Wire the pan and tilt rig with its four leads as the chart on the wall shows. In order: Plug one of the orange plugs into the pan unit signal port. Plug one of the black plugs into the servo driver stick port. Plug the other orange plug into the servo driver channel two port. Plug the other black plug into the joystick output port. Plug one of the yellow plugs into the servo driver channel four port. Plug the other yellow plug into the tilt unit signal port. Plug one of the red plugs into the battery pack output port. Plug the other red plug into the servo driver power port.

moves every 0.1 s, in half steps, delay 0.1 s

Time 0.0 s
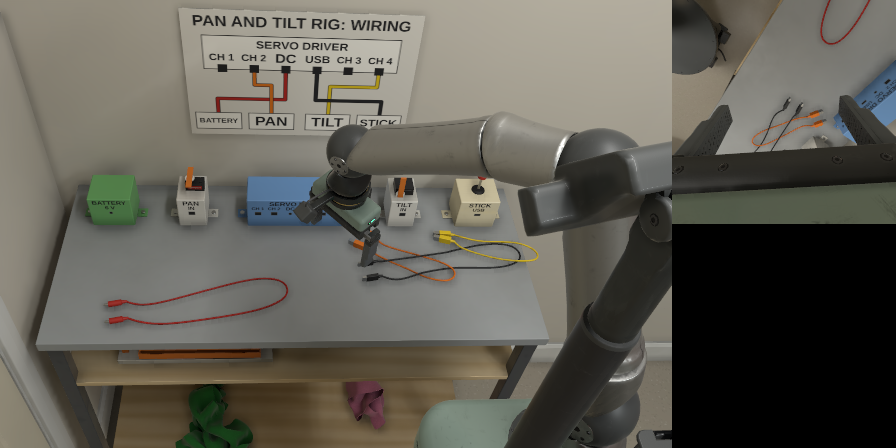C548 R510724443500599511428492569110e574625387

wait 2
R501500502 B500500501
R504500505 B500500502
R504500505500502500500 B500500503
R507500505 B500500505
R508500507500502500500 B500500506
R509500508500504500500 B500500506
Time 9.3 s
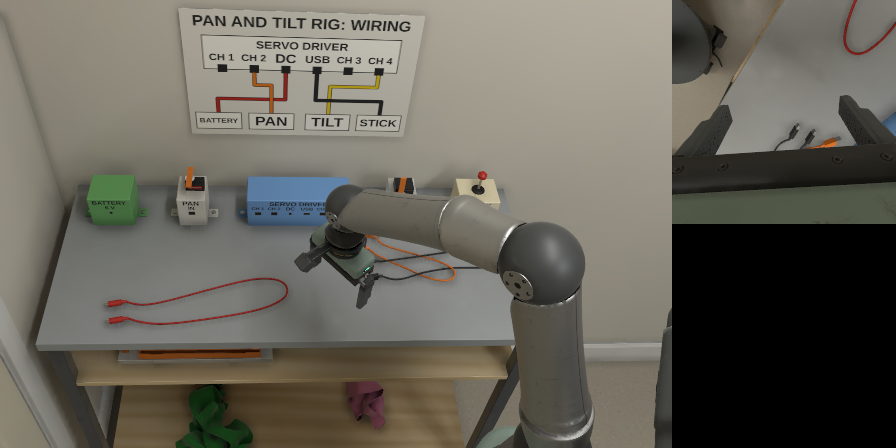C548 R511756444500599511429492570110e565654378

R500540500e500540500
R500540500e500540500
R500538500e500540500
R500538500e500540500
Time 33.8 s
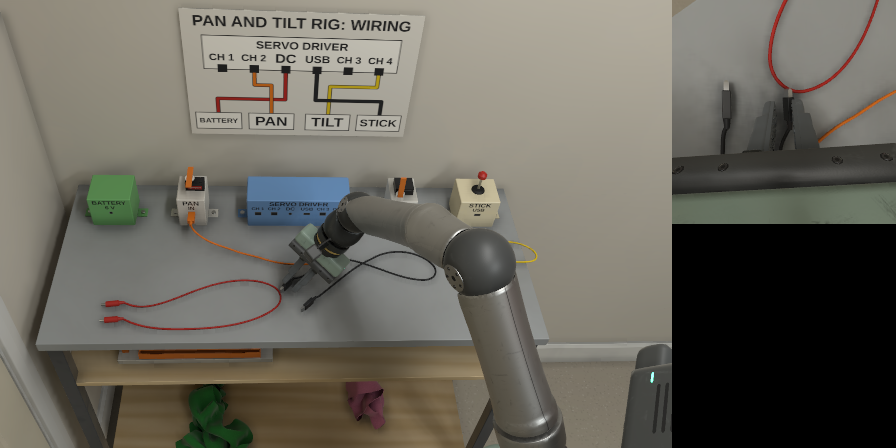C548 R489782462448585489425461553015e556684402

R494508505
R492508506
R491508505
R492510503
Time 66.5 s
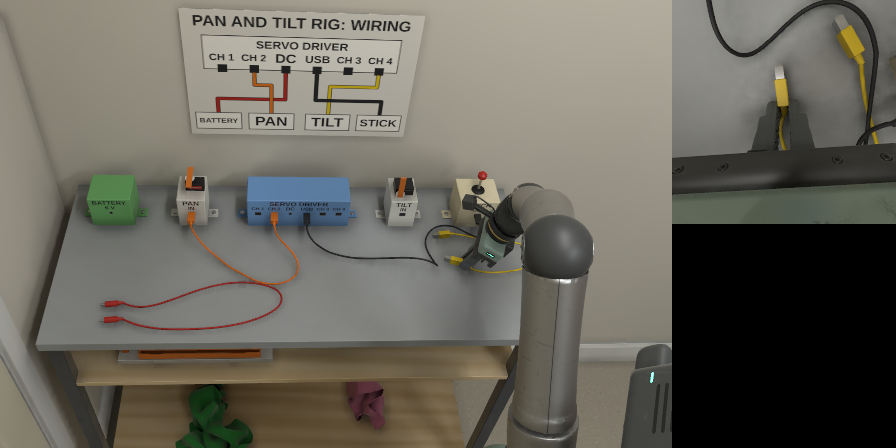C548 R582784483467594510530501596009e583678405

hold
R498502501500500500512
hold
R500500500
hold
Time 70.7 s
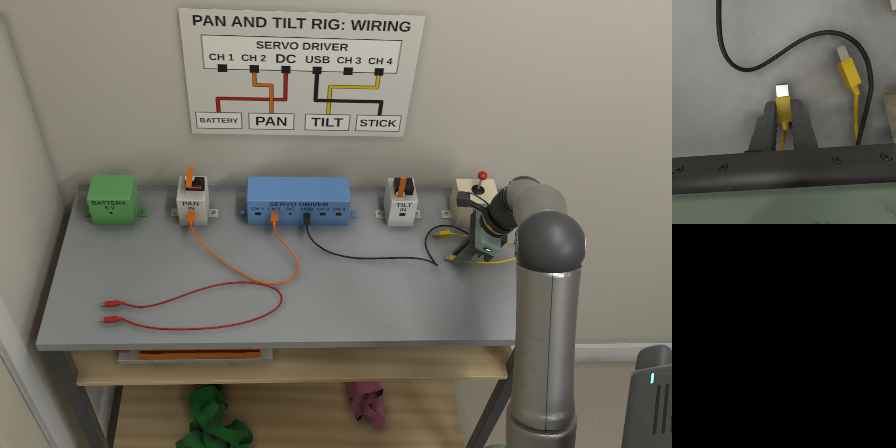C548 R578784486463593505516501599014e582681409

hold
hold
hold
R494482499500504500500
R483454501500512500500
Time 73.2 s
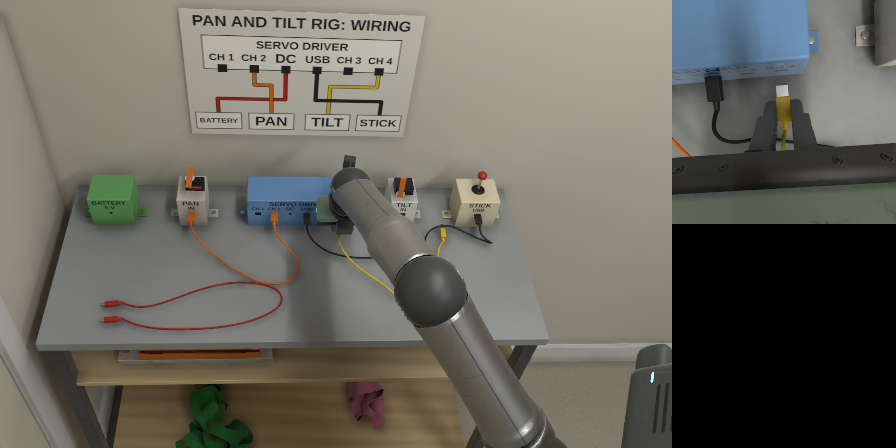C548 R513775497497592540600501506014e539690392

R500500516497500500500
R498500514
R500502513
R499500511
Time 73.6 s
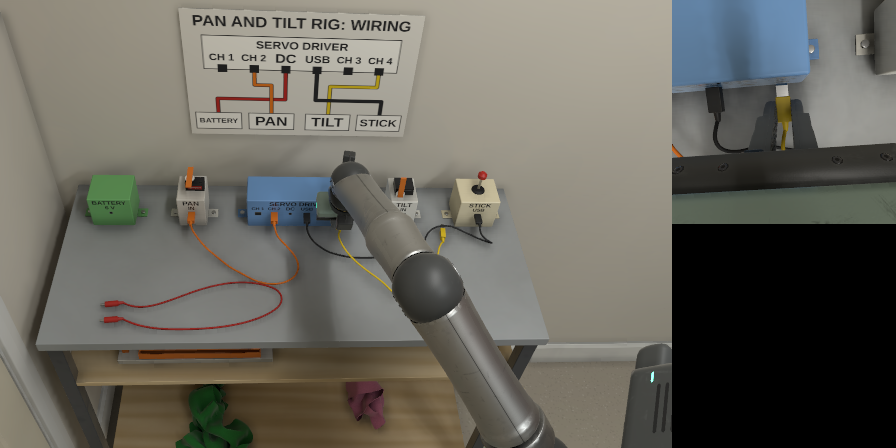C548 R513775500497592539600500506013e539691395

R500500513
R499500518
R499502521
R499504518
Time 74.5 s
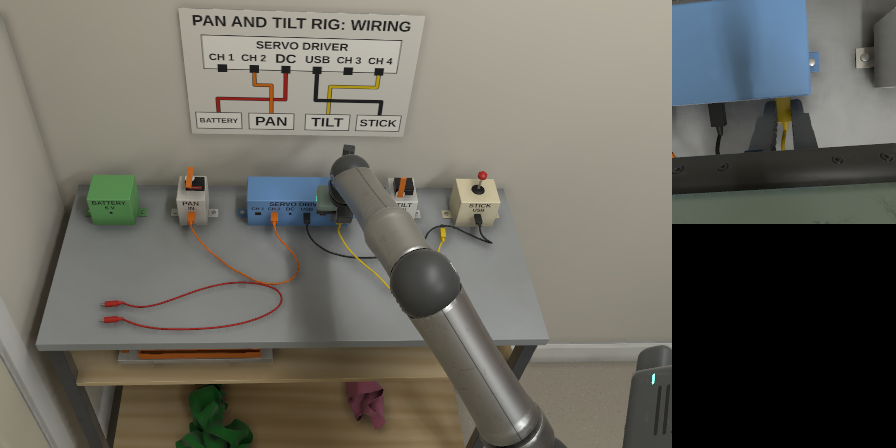C548 R513775504497592538600500506013e538693399

R500504503
R499504498
hold
R499502498
hold
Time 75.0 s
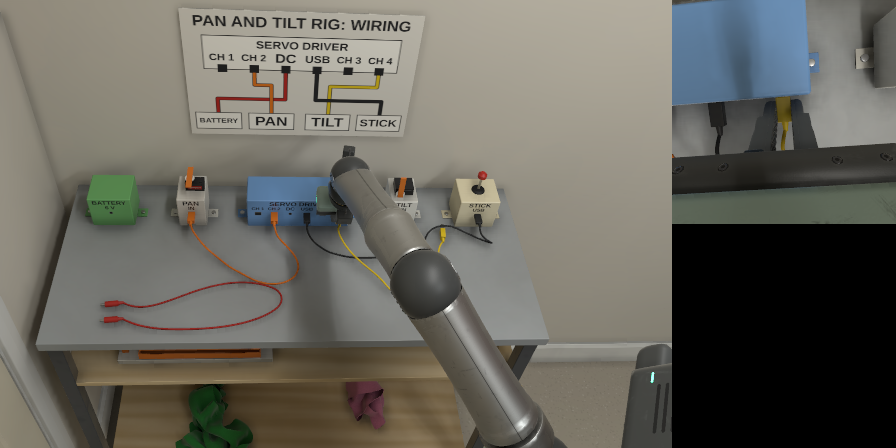C548 R513775504497592540600500506013e538693398

hold
R499502498500500500510
R499502498500500500508
hold
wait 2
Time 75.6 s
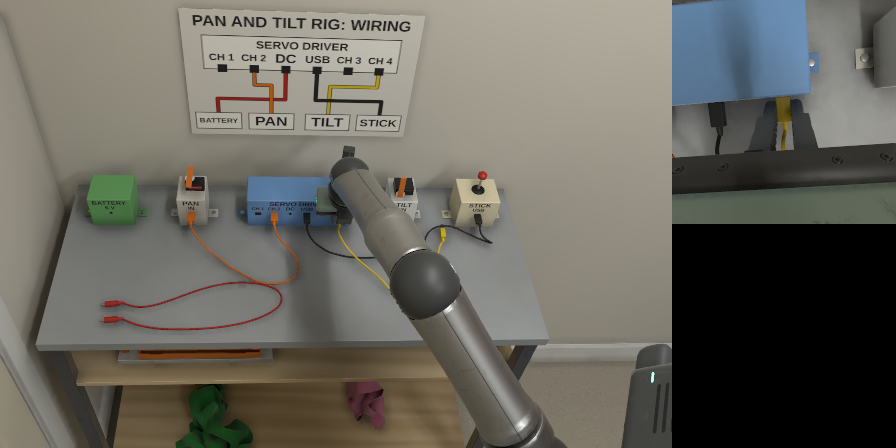C548 R513775504497592540600500506013e538693398

hold
R502492496
R501474492
R512462486
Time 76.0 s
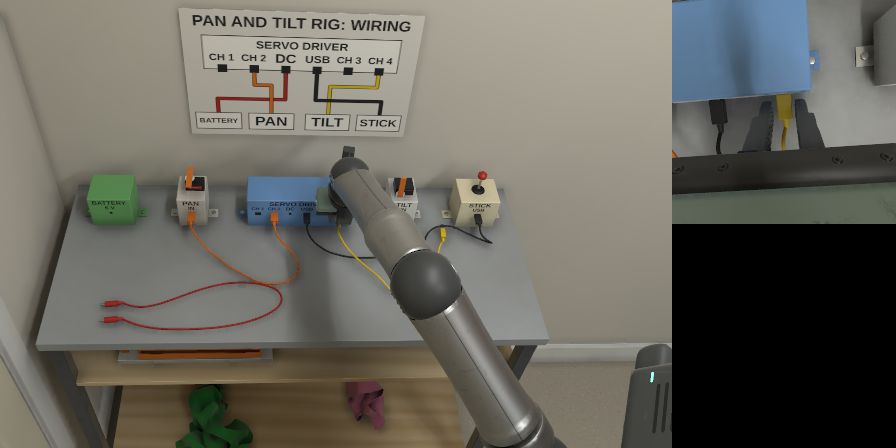C548 R513774503497592540600500506021e538693397

R532460482497502500500
R564466485497506500500
R595474491497506500500
R614484499497506500500
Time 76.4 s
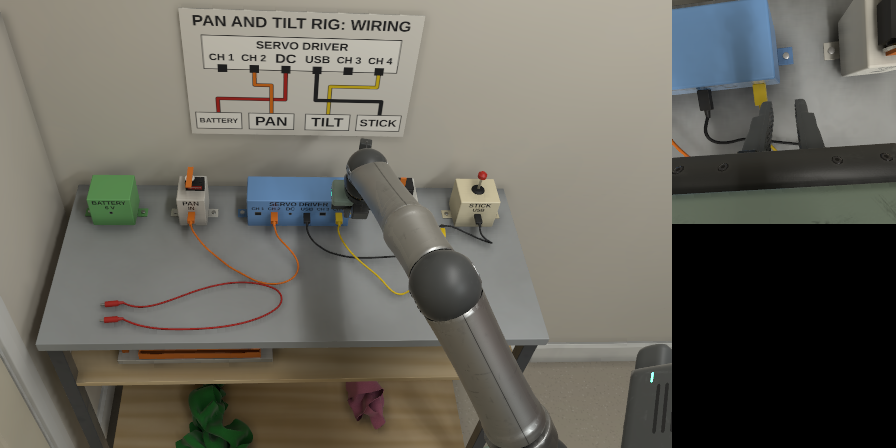C548 R523766499498592539600500504021e544687393

R622492506497508500500
R620502507497508500500
R621510509496508501500
R616516511496508501500e529496520
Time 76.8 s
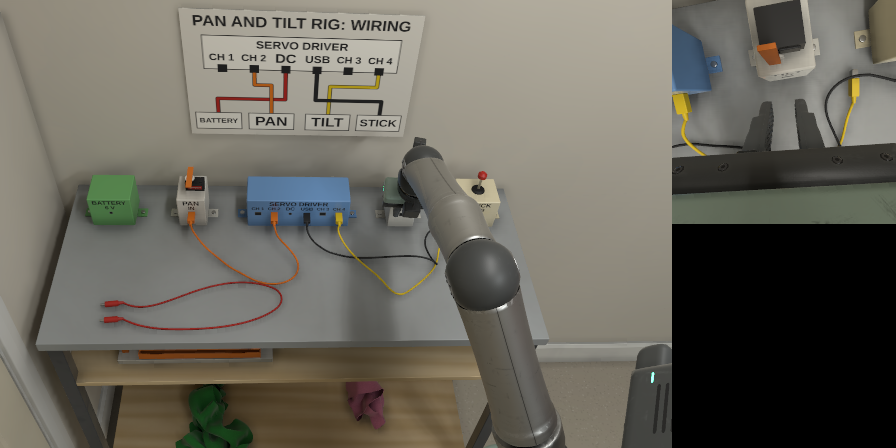C548 R547765500500593537600501499021e555681393

R600524510497508500500e520502522
R573530509499506498500
R548532506499504498500
R521526501
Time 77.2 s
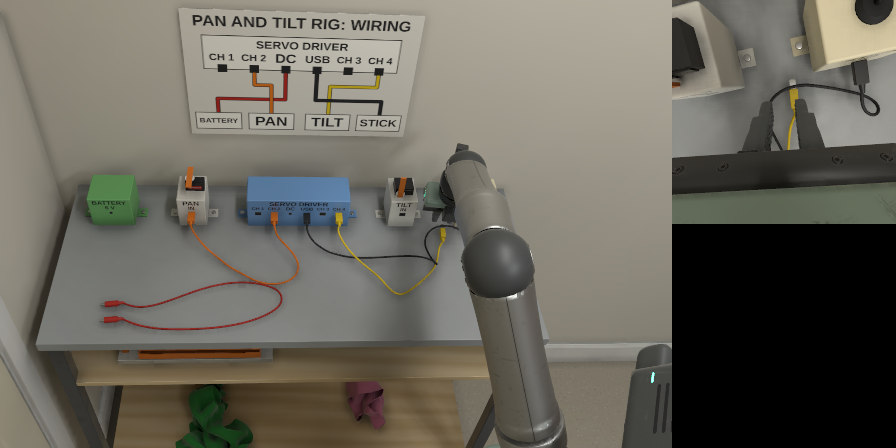C548 R570770502502594535600501493021e561680398

R507510499
R503500500
hold
hold
R491512502503500485495
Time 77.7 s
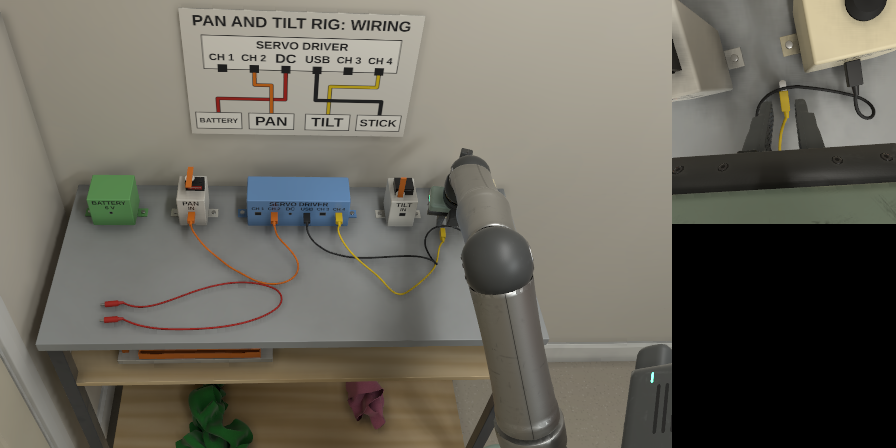C548 R572773502502594535600500493021e562681400

R487522503506498469500
R487522503507494464500
R497520505509494463500
R498524504510494464500
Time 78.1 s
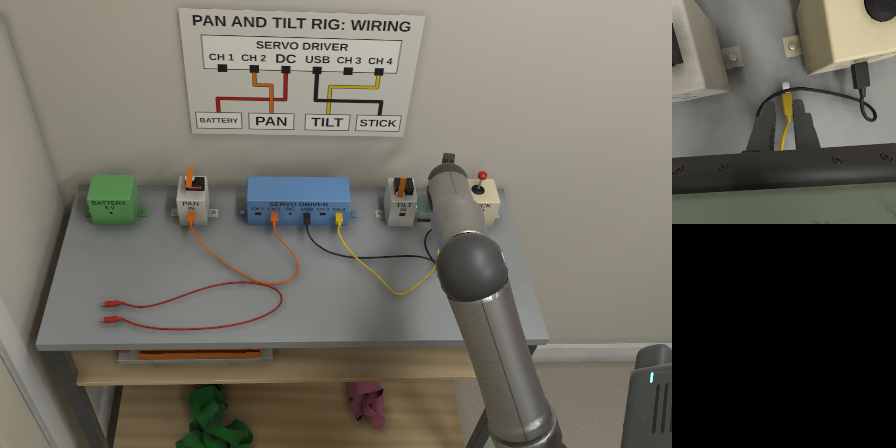C548 R570776503518591538598482494016e552685399

R500526503508494468500
R501522502504496479500
R500518500
R506508501502500499500
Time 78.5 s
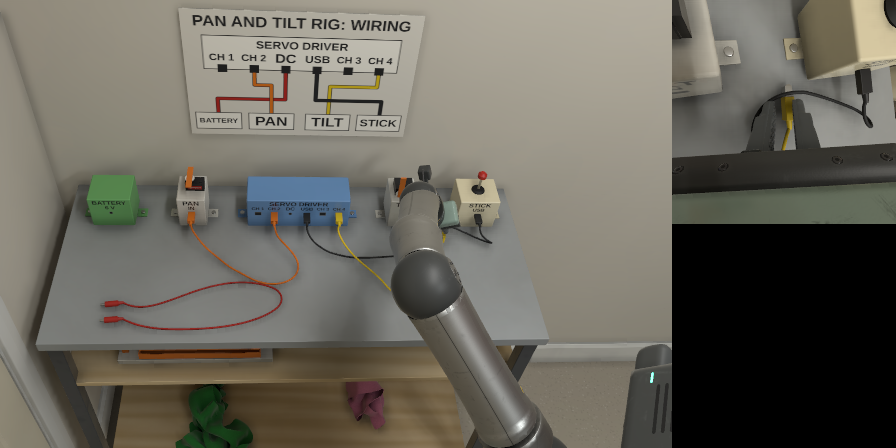C548 R570782504536582544592461497016e538693398

R509506498
R510508500
R512508499
R510508500498500504500
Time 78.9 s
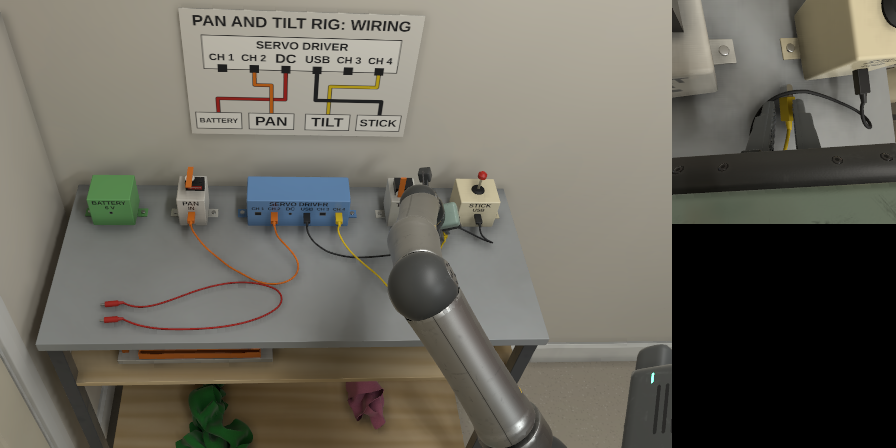C548 R571782504537581545592460497017e537693398

R507510499499500508500
R504510499499500521500
R504506499501500530496
R506506501501500530500
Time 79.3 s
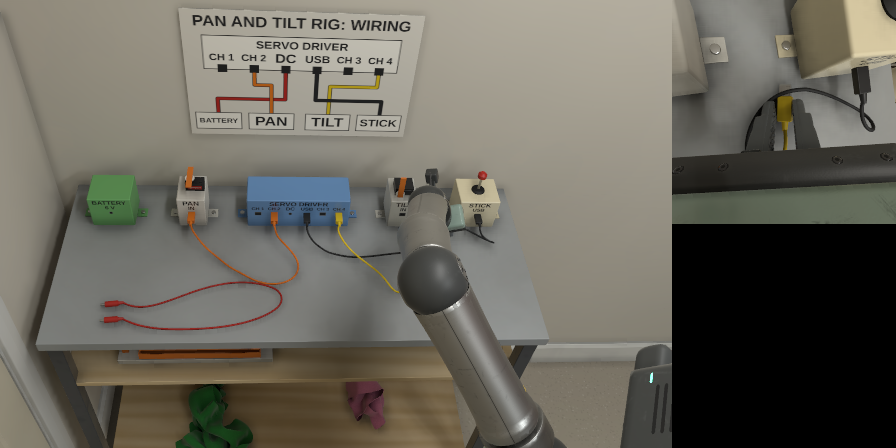C548 R573783504531584544594467497017e543690399

R503506500500500523500
R503506500499500521500
R502506499499500521500
R502508499500500523500
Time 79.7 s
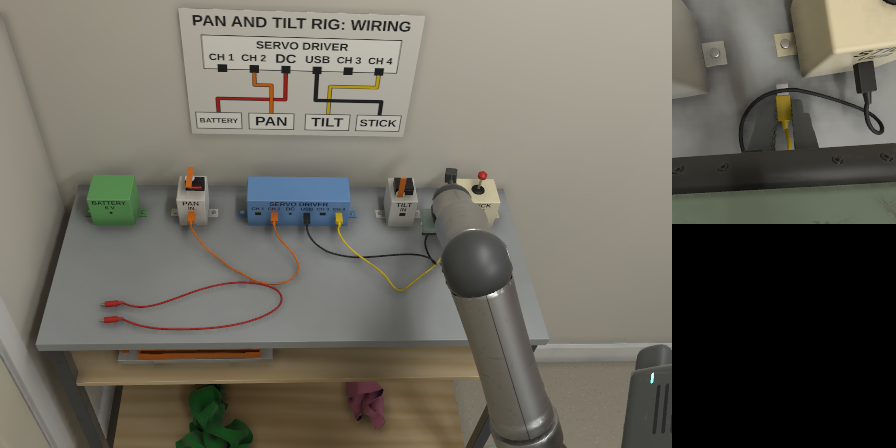C548 R574784504514588545599486497014e557684401

R500510500500500520500
R500510500500500513500
R500508500498500504493
R500508500497500500493
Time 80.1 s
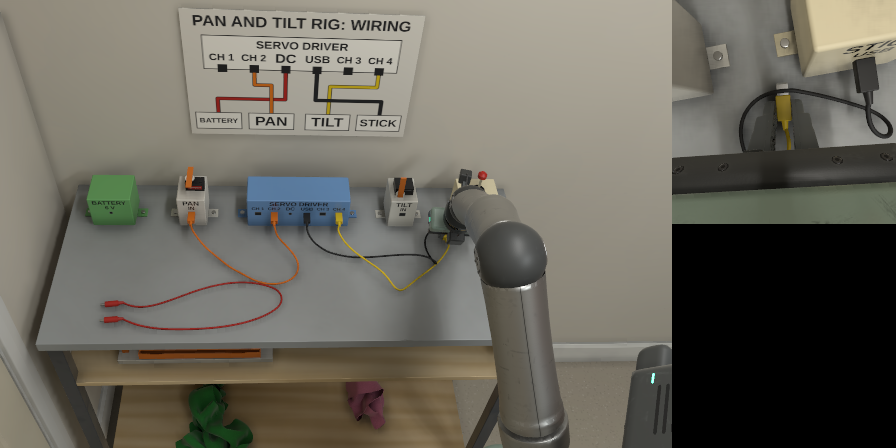C548 R574784504501589546600500497014e567680403

R500508500499500498493
hold
hold
R500506490
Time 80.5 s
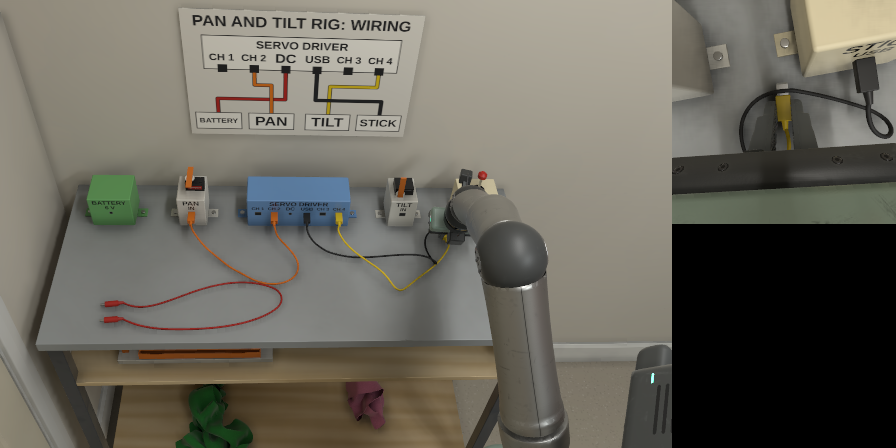C548 R574784504501589546600500497013e567680403

R500504480
R499498473
R498490471
R490472477
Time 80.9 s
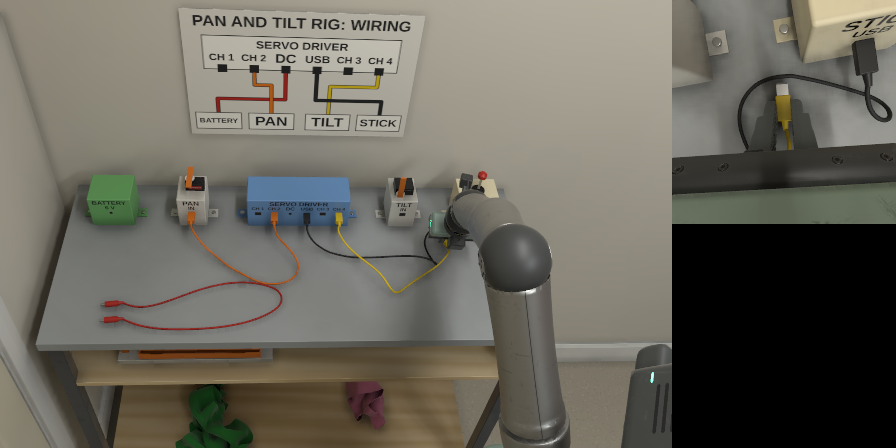C548 R574784499501589546600500497013e567679400

R475456481500498500500
R444452488503494500500
R418458493503490500500
R412478501502490499500
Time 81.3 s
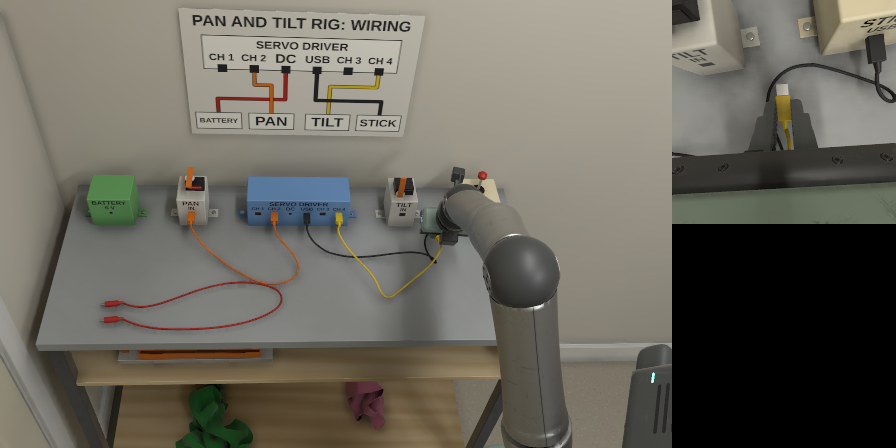C548 R565774496500588547600501500013e567676392

R421496509503492500500
R443512515501494502500
R468516518501496502500
R487512513
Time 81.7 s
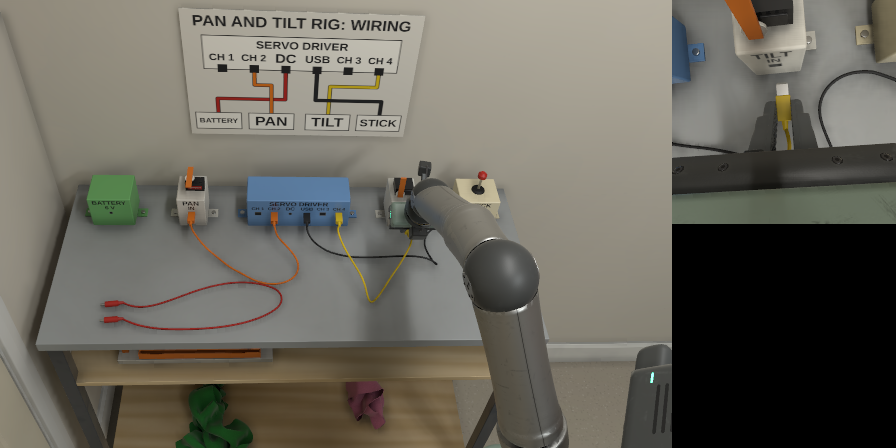C548 R550774498497588547600500505013e561678391

R497504502500498500500
hold
hold
R500500510
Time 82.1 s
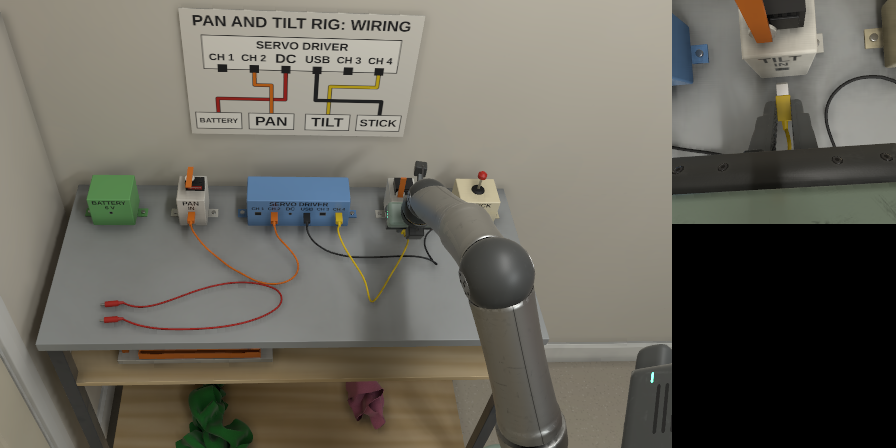C548 R549775499497588548600500507013e560679393

R500500520498500501500
R499502518
R500500513
R497498512
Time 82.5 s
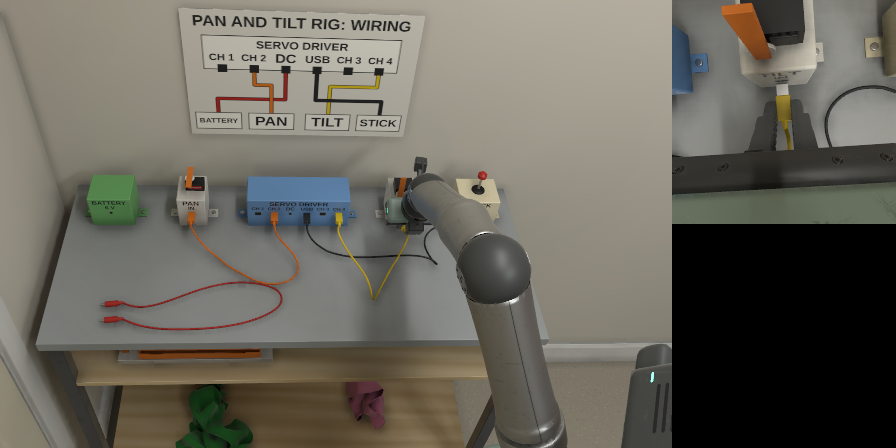C548 R549775502496588547600501507013e559680396

R498500514
R498504517
R498502517
R500502516
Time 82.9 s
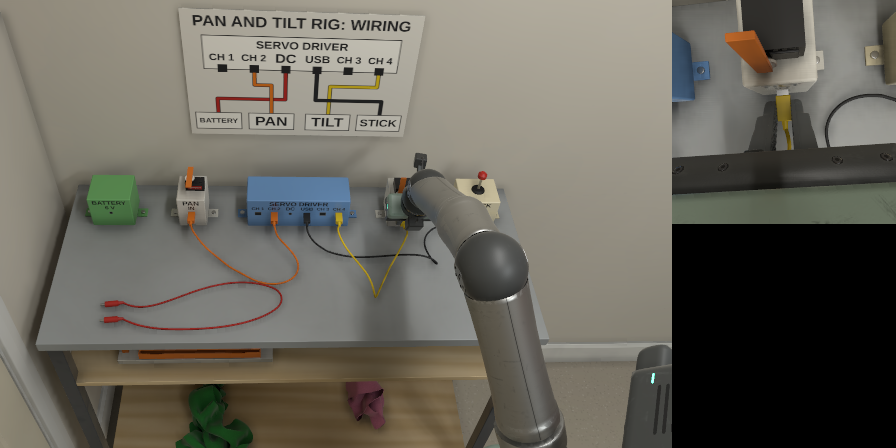C548 R549775504496588547600501506013e559681398

R499502518502500499500
hold
hold
R498504504
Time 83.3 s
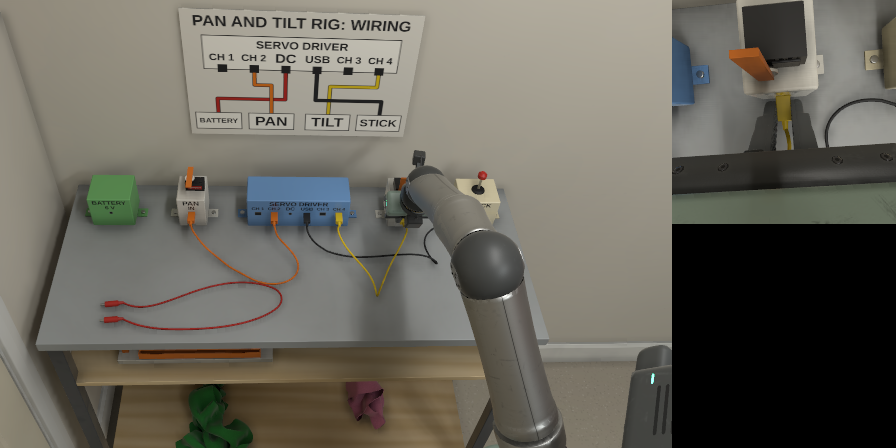C548 R549775506497589546600500506013e558682399

R500504500
R499502498
hold
hold
R500502500500500500510
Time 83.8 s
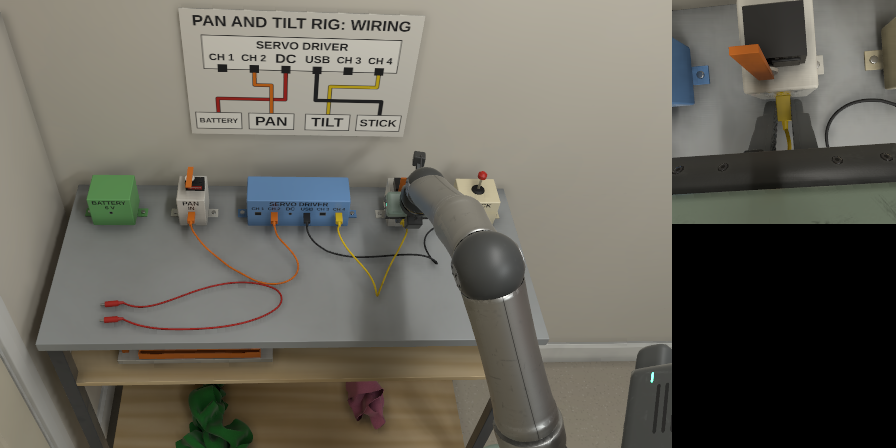C548 R548775506497588547600500506013e558681398

R499502498500500500508
hold
R500500500
R500492497
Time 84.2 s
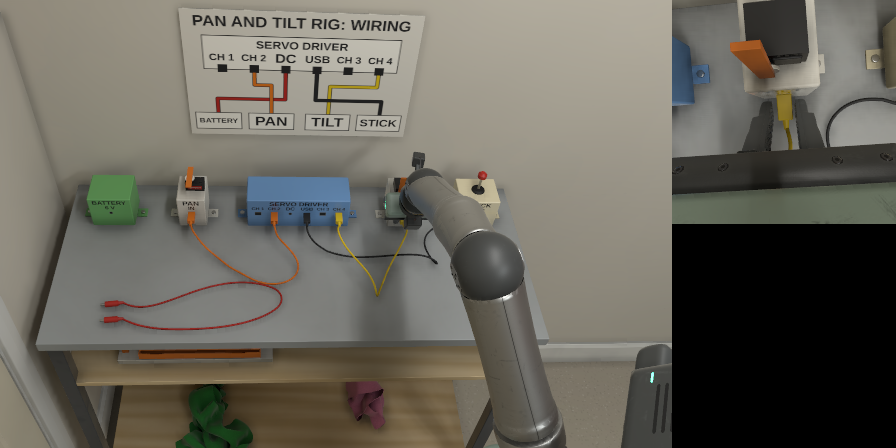C548 R548775505497588547600500506021e558681398

R501476489
R490466480500494500500
R469466474501486502500
R440472466503476500500
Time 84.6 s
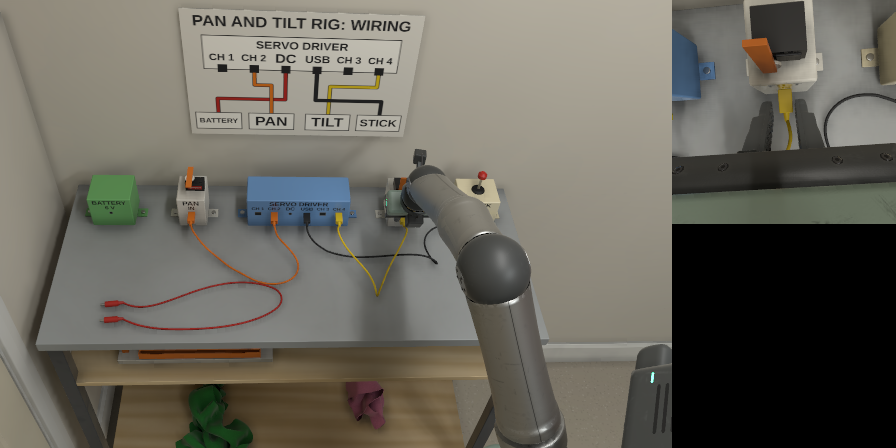C548 R548771503496588547600500508021e560679395

R410478457506466501500
R390486454506462501500e500492472
R386488455504462502500e494496479
R384492456504462502500
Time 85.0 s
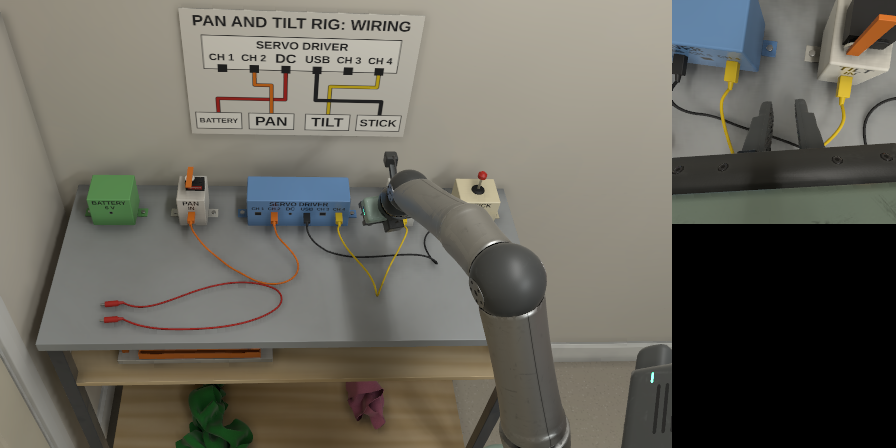C548 R529766494484586548595500531021e562676388

R384492456505464503500
R384496456504466505500
R387496457504466505500
R388498458504466505500
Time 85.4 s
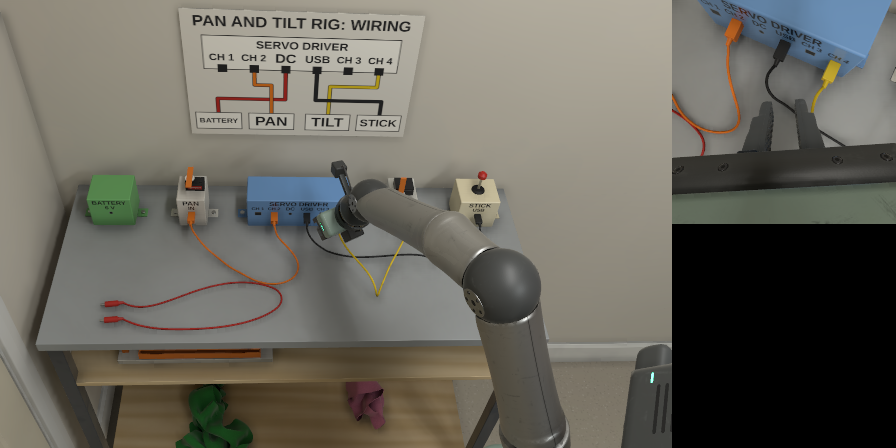C548 R503764485470584544583500556021e560677386

R385500458502466503500
R385500458502466503500
R388500458504466505500
R388502458504466505500
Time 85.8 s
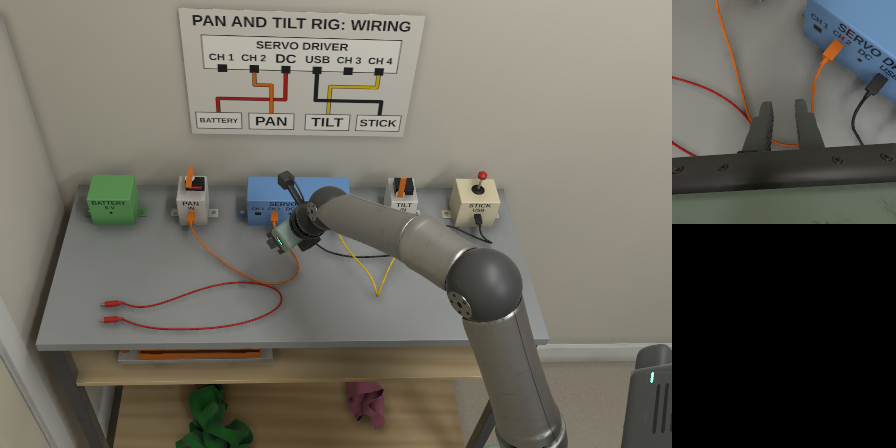C548 R477764475457583536565500576021e554680389

R388504458502466506500
R387504457502466506500
R387504457502466506500
R384506456502464506500
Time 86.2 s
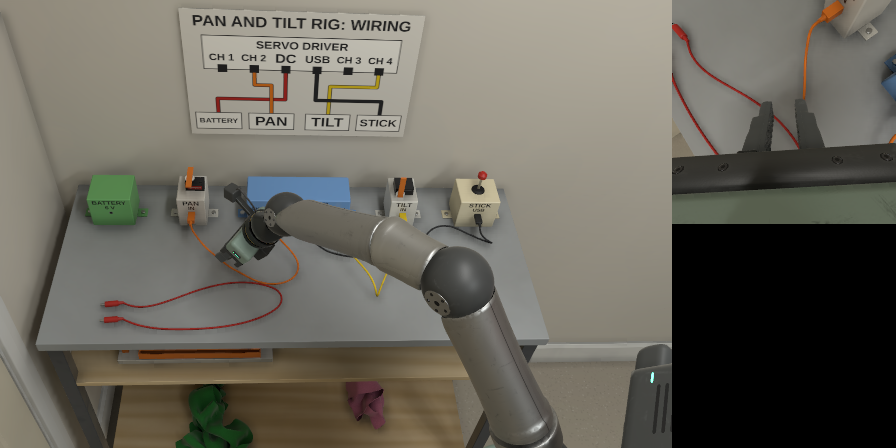C548 R452764466446580525543500590021e546686394

R387508460502464506500e448552528
R388510458501464507500e444562529
R386512455501462507500
R394514459501462507500
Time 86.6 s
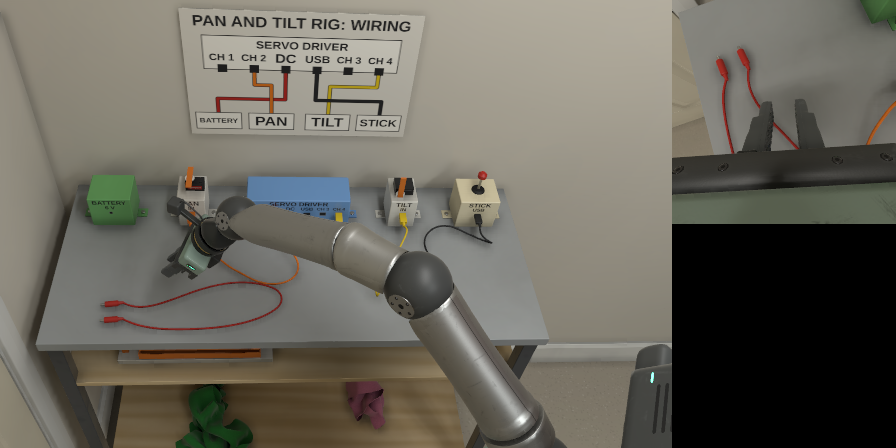C548 R426766456438578510516500599021e535697400

R407518464499464506500
R431520473499470506500
R455522482499478506500
R477516490500486503500
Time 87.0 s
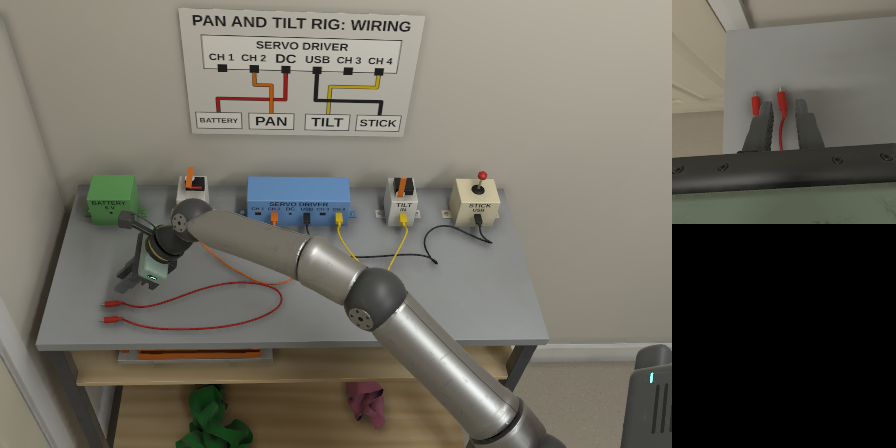C548 R406770448435575493489500599021e522717407

R490508497
hold
R500500500
hold
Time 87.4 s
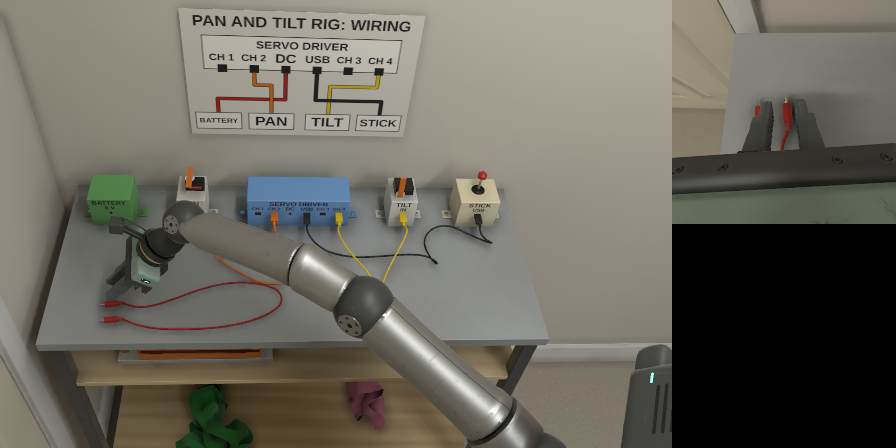C548 R403772447434575488483500599021e519723408

R497512500
R493530501500500497500
R493546501
R493548501500498497500
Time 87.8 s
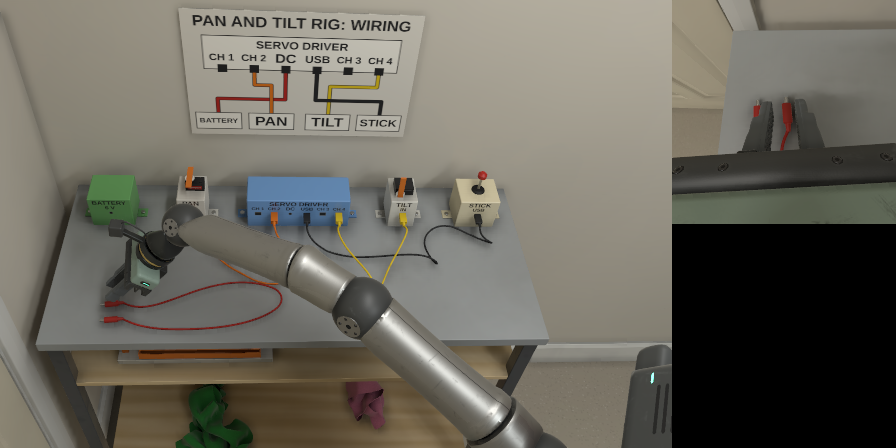C548 R402774447434575489483500599021e518725409

R497540500500498497500
R500528500
R500510500
R500504500
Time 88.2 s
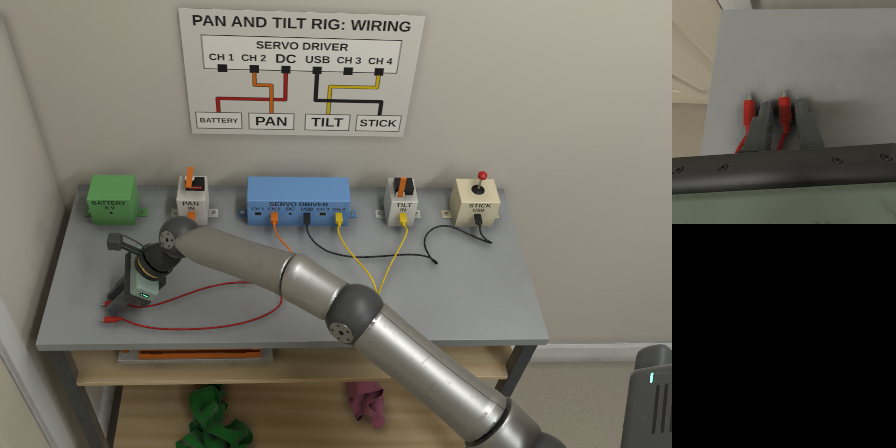C548 R401784447436576488482501598021e517730409

R500504500
R500504500502500499478
hold
R500504500499500498500
hold
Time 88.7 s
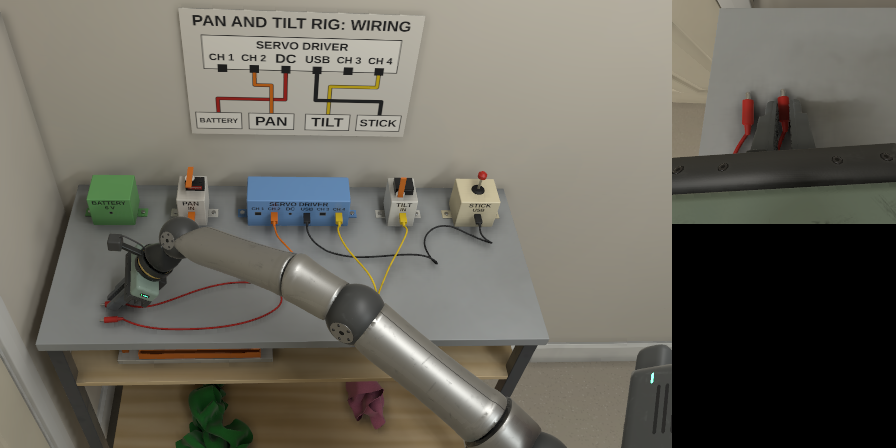C548 R401784447436576489482500598010e517730409

hold
hold
R500484503494508499500
R498462507488516497500
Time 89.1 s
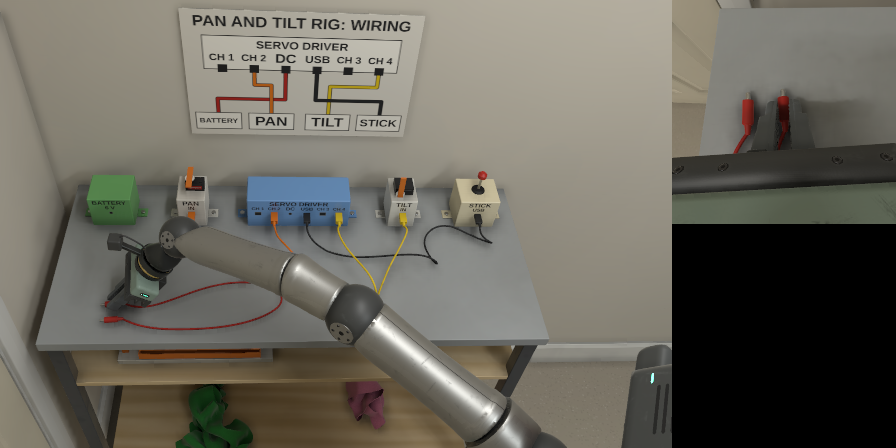C548 R401784447437576488483501599010e517730409

R498452514479528499500
R497462522469540499500
R498466530466546502500
R496476531465548504500
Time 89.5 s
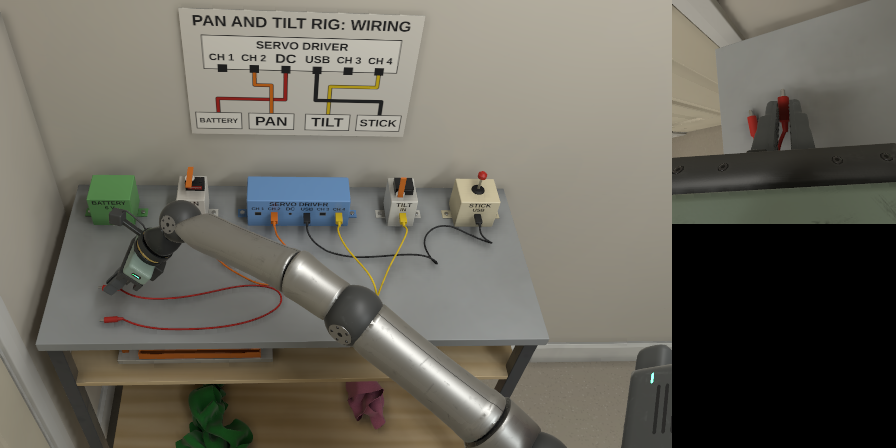C548 R401774451435575490508520598010e516731410

R495480532466546509500
R493486533469546512500
R492490535470546514500
R493492536470546516500
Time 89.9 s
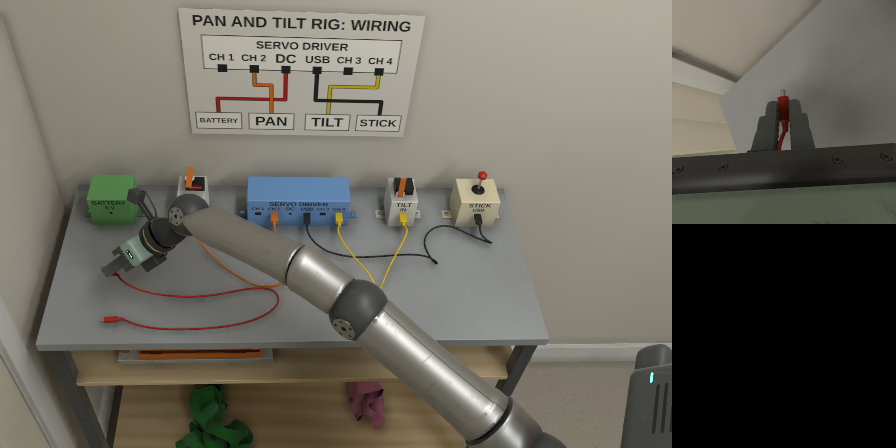C548 R399771458427568497538545580010e518729411

R493496539472546520500
R493496539475546523500
R491500540476546524500
R491502540479544525500
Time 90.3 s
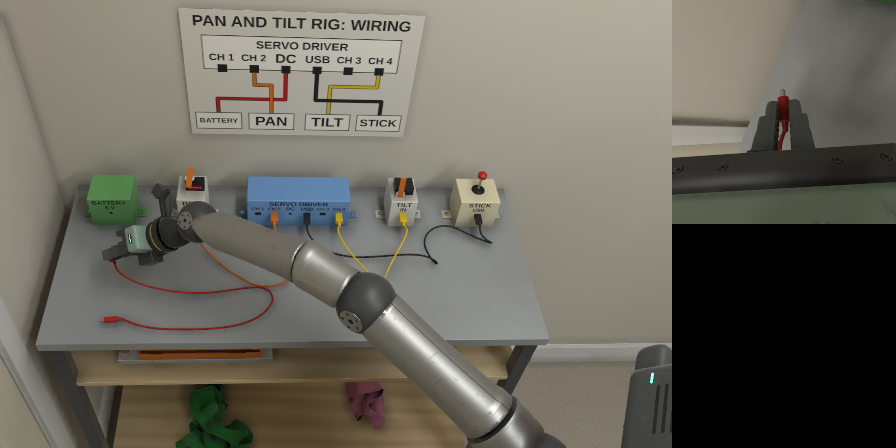C548 R398770467418556511553568551010e521725411

R489504541481544528500
R489506544484546531500
R490508546486546531500
R488512543489546531500
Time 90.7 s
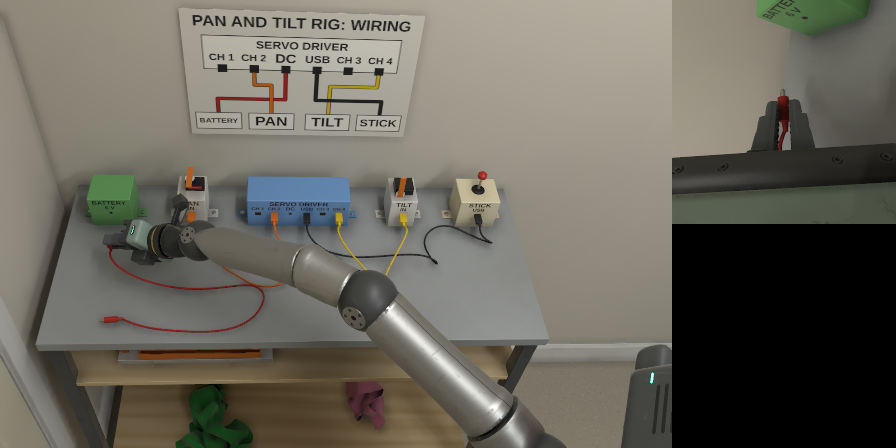C548 R396771477415541533549584522010e521724413

R487512541492542529500
R485512540495536527500
R485512532498526520500
R487514523500516513500
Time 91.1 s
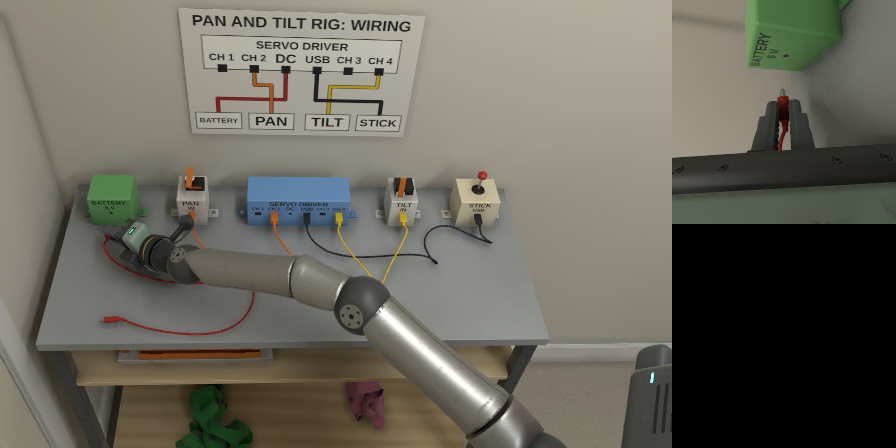C548 R393774485421526556534594504010e520735418

R492508509
hold
R500498500500500500500
hold
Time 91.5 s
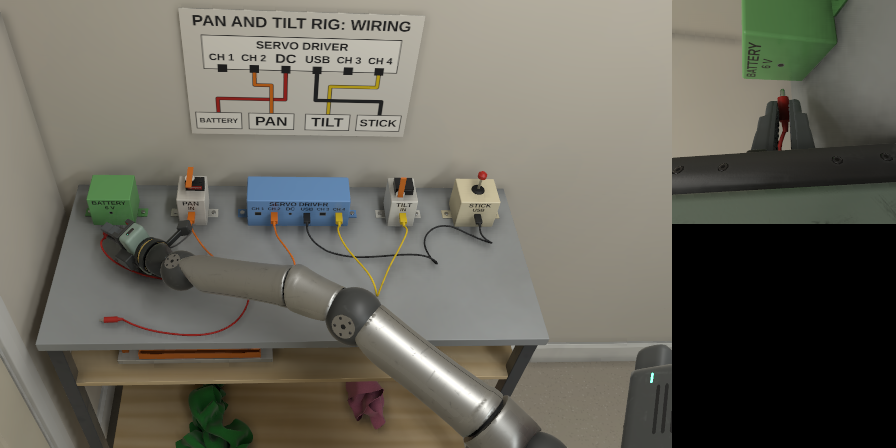C548 R392775488423523560530595502010e517742417

hold
R500500510
R502500522
R501502527
R500500523
